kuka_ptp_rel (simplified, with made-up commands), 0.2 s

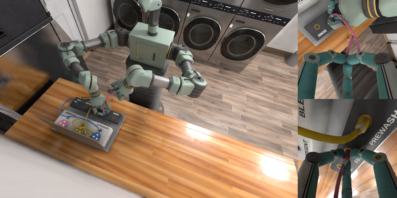R joints 95 41 -96 106 -115 79 51, 542 -139 58, 23 26 -94, -97 17 -19, 15, tips 0 -16 145, 12 8 144, -15 7 146. L joints 106 22 -84 96 -88 85 -44, 462 -52 226, -5 -50 -87, -8 -86 50, 4, tips 0 8 132, 9 -6 134, -10 -5 133. Torso joints 478. Base. Camera 832 208 866, -52 -11 -85, -32 94 8

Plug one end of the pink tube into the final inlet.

R: PTP_REL {A1 -0.02, A2 -0.03, A3 0.00, A4 -0.10, A5 0.03, A6 -0.01, A7 -0.07}
R: GRIP(19.2)
R: SET_thumb({thumb_x 0.0, thumb_y -0.9, thumb_z -0.4})
L: PTP_REL {A1 -0.02, A2 -0.02, A3 -0.02, A4 -0.09, A5 0.01, A6 0.02, A7 -0.09}
L: GRIP(0.0)
